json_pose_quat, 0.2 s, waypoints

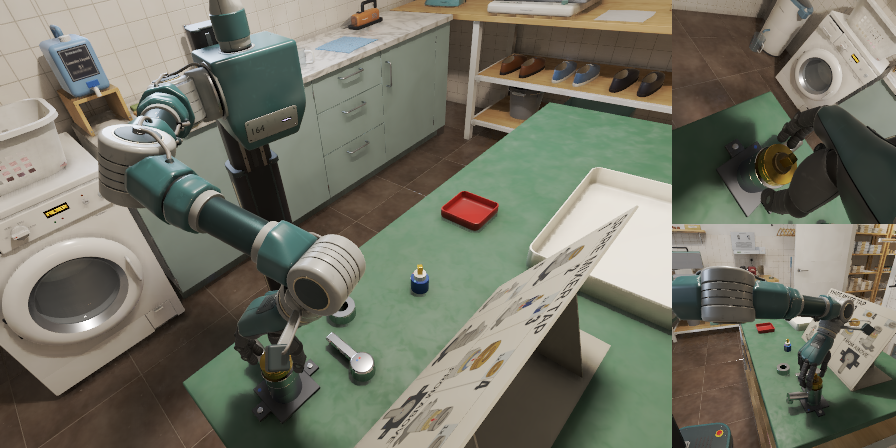R 588 -238 90, -1 -1 -100, -80 -60 1, 58, tips 15 10 124, 24 83 125, 7 83 126, -10 41 65, -22 40 58. Camera 955 -288 602, -70 36 -62, 54 84 -12
{"arm": {"position": [0.588, -0.238, 0.090], "rotation": [0.007, 0.894, -0.447, 0.000], "gripper": 0.058, "thumb": [0.015, 0.010, 0.124], "index": [0.024, 0.083, 0.125], "middle": [0.007, 0.083, 0.126], "ring": [-0.010, 0.041, 0.065], "little": [-0.022, 0.040, 0.058]}}

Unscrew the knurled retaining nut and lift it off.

{"arm": {"position": [0.588, -0.240, 0.089], "rotation": [0.007, 0.760, -0.650, -0.002], "ring": [-0.010, 0.041, 0.066], "little": [-0.021, 0.040, 0.058]}}
